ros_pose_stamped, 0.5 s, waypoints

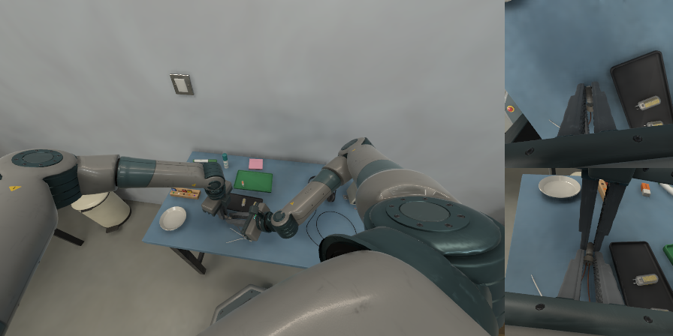R 442 -121 34, 67 47 -58, 58 -82 1, 16. L 473 -99 34, 0 0 -100, 57 -82 0, 11. Camera 124 -42 696, 58 -33 -74, -50 -87 0
right_pose: {position: {x: 0.4418, y: -0.1208, z: 0.0345}, orientation: {x: -0.847, y: -0.271, z: -0.437, w: 0.137}}
right_gripper: {position: 0.0164}
left_pose: {position: {x: 0.4731, y: -0.0993, z: 0.0338}, orientation: {x: 0.954, y: 0.301, z: -0.001, w: 0.002}}
left_gripper: {position: 0.0108}

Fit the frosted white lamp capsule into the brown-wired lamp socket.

right_pose: {position: {x: 0.4454, y: -0.1174, z: 0.0361}, orientation: {x: -0.844, y: -0.271, z: -0.442, w: 0.138}}
right_gripper: {position: 0.0082}
left_pose: {position: {x: 0.4656, y: -0.1042, z: 0.0338}, orientation: {x: 0.954, y: 0.301, z: -0.008, w: 0.005}}
left_gripper: {position: 0.0000}
